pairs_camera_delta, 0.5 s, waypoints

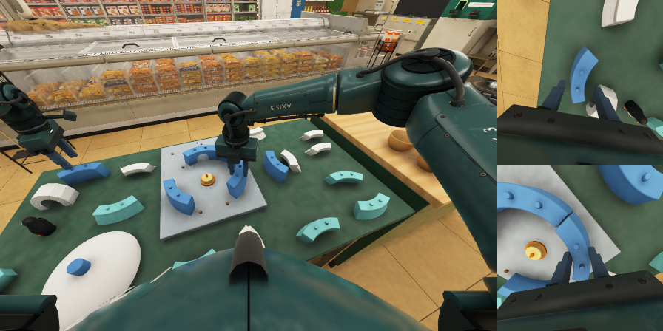R -31 19 522, 1 70 71, 98 13 -13, 33. L -597 -19 552, 0 70 72, 42 65 -63, 54. Base. Head 0 46. Camera 481, 0 -70 -72

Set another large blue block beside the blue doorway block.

R: position x=+0 y=+12 z=+14 rotation rx=+0.1 ry=+0.0 rz=+0.0 grip=-33 | L: position x=+3 y=+26 z=+30 rotation rx=+0.1 ry=+0.3 rz=+0.3 | base forward=+0 left=+0 turn_left=+0.0
